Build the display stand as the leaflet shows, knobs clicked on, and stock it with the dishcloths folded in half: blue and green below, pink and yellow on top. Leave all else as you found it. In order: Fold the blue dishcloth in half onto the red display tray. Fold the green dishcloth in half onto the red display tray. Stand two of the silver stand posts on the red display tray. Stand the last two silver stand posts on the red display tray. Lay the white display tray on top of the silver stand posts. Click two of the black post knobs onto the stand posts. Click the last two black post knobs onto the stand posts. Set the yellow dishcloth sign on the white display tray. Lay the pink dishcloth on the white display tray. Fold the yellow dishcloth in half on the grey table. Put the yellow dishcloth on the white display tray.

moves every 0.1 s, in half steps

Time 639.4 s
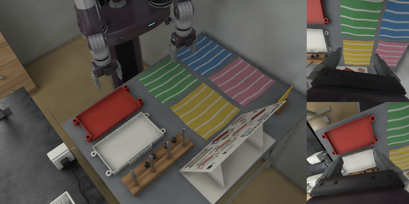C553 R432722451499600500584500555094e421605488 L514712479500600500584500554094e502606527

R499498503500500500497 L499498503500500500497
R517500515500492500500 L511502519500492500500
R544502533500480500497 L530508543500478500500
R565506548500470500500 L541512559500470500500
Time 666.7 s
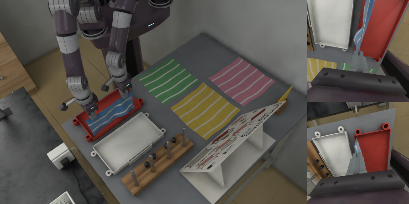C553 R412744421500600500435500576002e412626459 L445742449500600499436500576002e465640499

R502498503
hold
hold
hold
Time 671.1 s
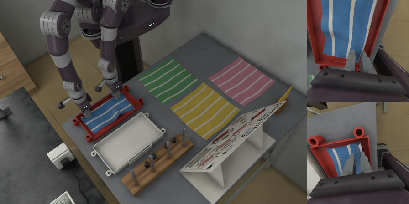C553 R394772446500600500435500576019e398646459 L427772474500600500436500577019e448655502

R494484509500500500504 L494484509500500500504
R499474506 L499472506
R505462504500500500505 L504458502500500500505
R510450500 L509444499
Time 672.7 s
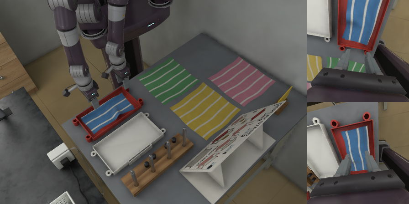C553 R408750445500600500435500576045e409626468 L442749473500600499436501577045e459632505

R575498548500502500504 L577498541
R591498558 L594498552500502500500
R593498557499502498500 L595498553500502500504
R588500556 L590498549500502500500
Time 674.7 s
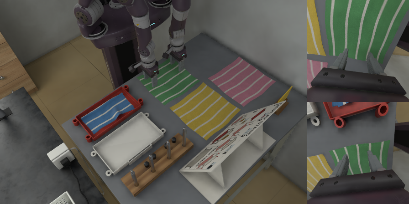C553 R474765487499600500439499579057e462637493 L509764512499600499439500580057e512637501

R526548521 L523548523
R515530514 L513530515
R505510507
hold
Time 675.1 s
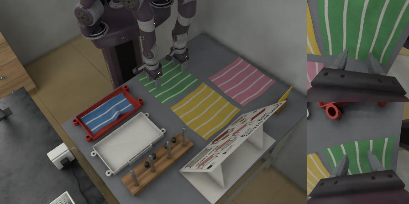C553 R477771489500600500439500579057e466643494 L512769515500600499439500579057e518645500

hold
hold
hold
L499500498
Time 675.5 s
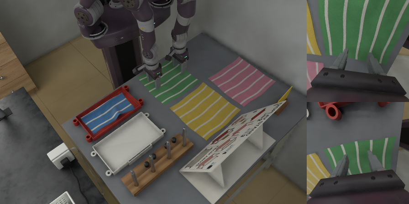C553 R477771489500600500439500579057e466644494 L512769515500600499439500579057e518645500

Re485504506 Le491496511
L497498499
hold
hold
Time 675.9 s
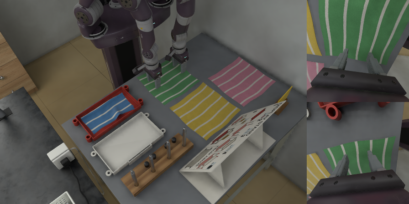C553 R477771489500600500439500579057e464644495 L511769514500600499439501579057e517645500

hold
R503518501 L502518503
R507536503 L505534504
R507540503 L507536503
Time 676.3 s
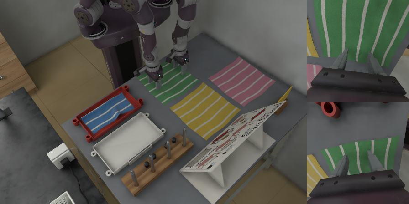C553 R478776489500600500439500579057e466648495 L512774515500600499439500580057e519649500

R504530502 L504528502
R501520502 L501520504
R498512501 L499512503
R498508501 L498508501
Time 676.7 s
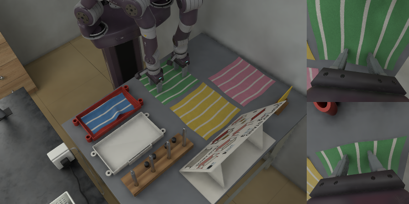C553 R478780490500600500439500579057e468653494 L513778515500600499439500579057e520654499

R498506501
R498502501500500500497 L498502501
R498502501500500500496 L498500501500500500497
hold
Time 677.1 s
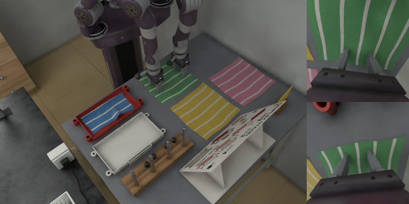C553 R478780490500600500439500579054e468653494 L513779515500600499439500579054e520655499

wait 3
R498504501 L500502500
R498504501499500498490 L500504500500500500490
R498504501499500498490 L500504500500500500490
R500504500500500500493 L500504500499500498490
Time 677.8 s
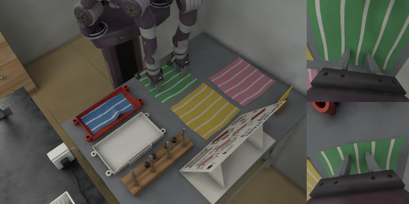C553 R478780490500600500439500579045e468653494 L513779515500600500439500579045e520655499

hold
hold
hold
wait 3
R500504500499500498490 L500504500500500500490
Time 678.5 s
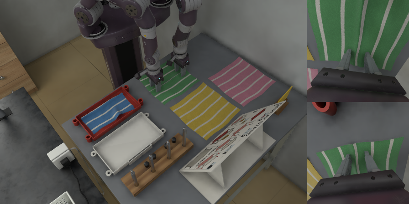C553 R478780490500600500439500579041e468653494 L513779515500600500439500579041e520655498

R500504500499500498490 L500504500500500500490
R500504500500500500490 L500504500498500501490
R502504499500500500496 L500504500497500499497
hold
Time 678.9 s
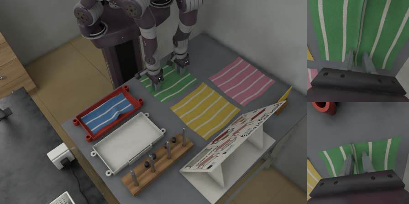C553 R478780490499600500439500579027e468653494 L513779515500600499439500579029e521655499

R500504500 L500504500500500500500
hold
hold
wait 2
R500504500499500498490 L500504500500500500490
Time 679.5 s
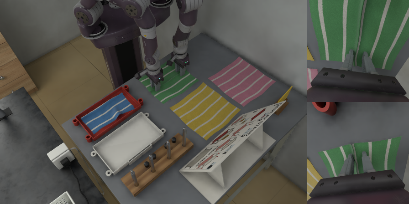C553 R478780490500600500439500579027e468653494 L513779515500600499439500579028e520655499

R500504500499500498490 L500504500500500500490
R502504499500500500490 L500504500499500498494
hold
hold
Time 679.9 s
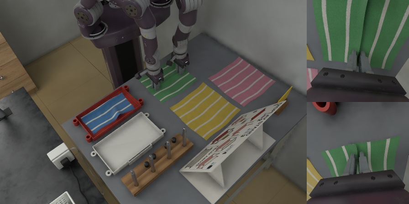C553 R478780490500600500439500580013e468653494 L513779515500600499439501579013e520655498

R498504501
hold
R498504501500500500493 L500504500500500500493
R498504501500500500493 L500504500500500500493
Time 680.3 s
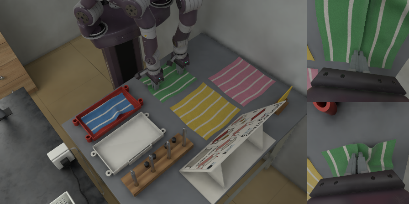C553 R478780490500600500439500580007e468653494 L513779515500600499439500580004e520655499

L498504501500500500495
hold
hold
hold
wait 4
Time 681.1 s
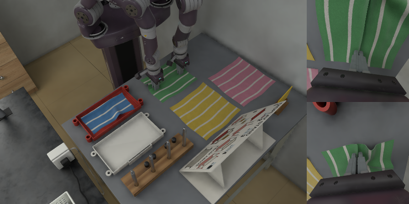C553 R478780490500600500439500579007e468653494 L513779515500600499439501579002e520655498

hold
hold
hold
hold
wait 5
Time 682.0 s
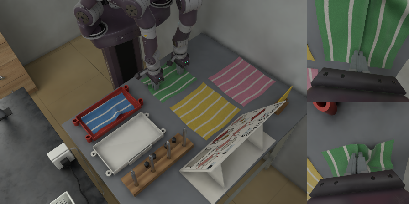C553 R478780490500600500439500579007e468653494 L513779515500600499439501580002e520655498

hold
hold
hold
hold
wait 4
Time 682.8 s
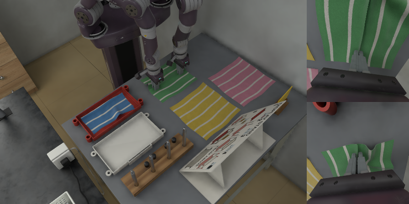C553 R478780490500600500439500579007e468653494 L513779515500600499439501579002e520655498

hold
hold
hold
hold
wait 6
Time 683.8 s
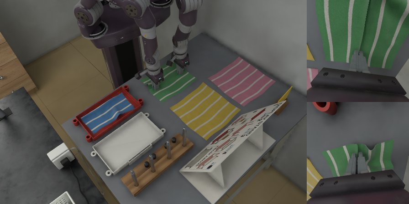C553 R478780490500600500439500579007e468653494 L513779515500600499439501579002e520655498

hold
hold
hold
hold
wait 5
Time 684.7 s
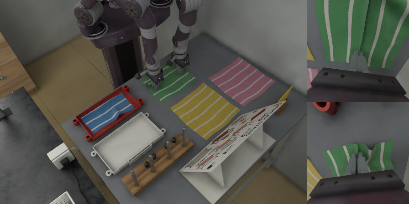C553 R478780490500600500439500580007e468653494 L513779515500600499439501579002e520655498

hold
hold
hold
hold
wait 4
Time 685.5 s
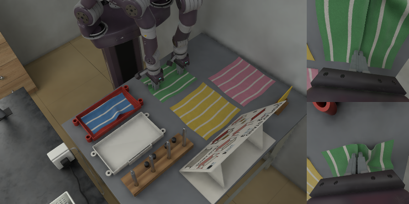C553 R478780490500600500439500580007e468653494 L513779515500600499439501579002e520655498

hold
hold
hold
hold
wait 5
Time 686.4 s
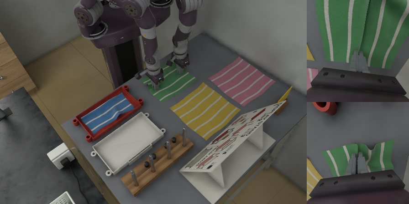C553 R478780490500600500439500580007e468653494 L513779515500600499439501580002e520655498

hold
hold
hold
hold
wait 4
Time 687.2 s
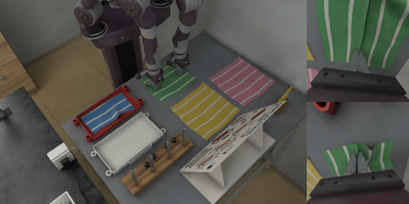C553 R478780490500600500439500580007e468653494 L513779515500600499439501579002e520655498

hold
hold
hold
hold
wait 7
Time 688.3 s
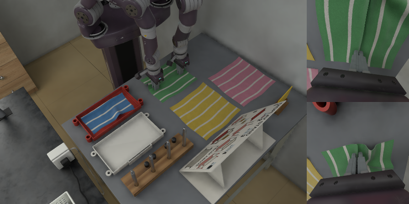C553 R478780490500600500439500580007e468653494 L513779515500600499439501579002e520655498

hold
hold
hold
hold
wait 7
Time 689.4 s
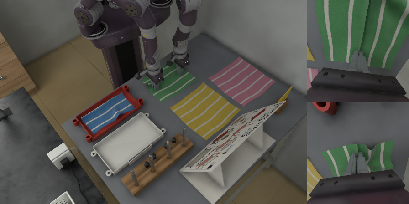C553 R478780490500600500439500580007e468653494 L513779515500600499439501580002e520655498

hold
hold
hold
hold
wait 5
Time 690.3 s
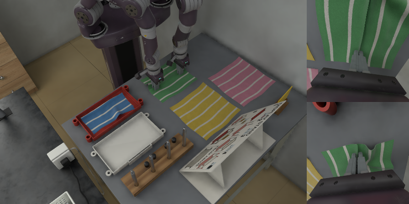C553 R478780490500600500439500580007e468653494 L513779515500600499439501580002e520655498

hold
hold
hold
hold
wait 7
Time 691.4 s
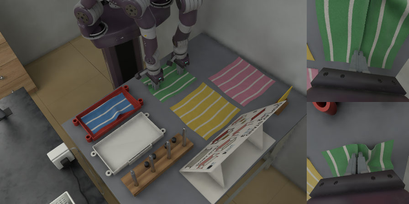C553 R478780490500600500439500580007e468653494 L513779515500600499439501579002e520655498

hold
hold
hold
hold
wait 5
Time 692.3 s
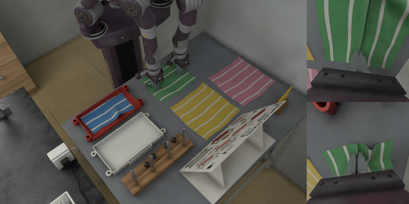C553 R478780490500600500439500580007e468653494 L513779515500600499439501579002e520655498

hold
hold
hold
hold
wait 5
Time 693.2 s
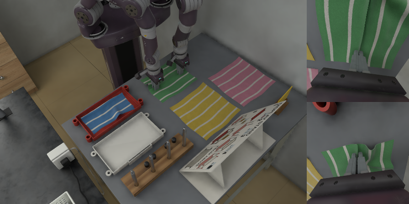C553 R478780490500600500439500580007e468653494 L513779515500600499439501580002e520655498

hold
hold
R498490501 L498490501
R498476501e482478505 L498476501
R499464498499500498495e474472508 L497464499
